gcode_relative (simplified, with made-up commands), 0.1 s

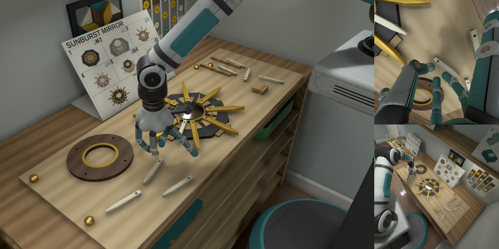R 443 509 84, 0 -1 -100, -7 100 -1, 23, tips 0 -19 147, 113 -37 129, 12 16 147, -11 16 147, -113 -37 129. Base. Camera -122 975 743, 54 -57 -62, -72 -69 1

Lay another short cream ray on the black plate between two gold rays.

G91 G1 X-4.6 Y17.7 Z-0.1 A0.0 B0.1 C7.6 S22.7
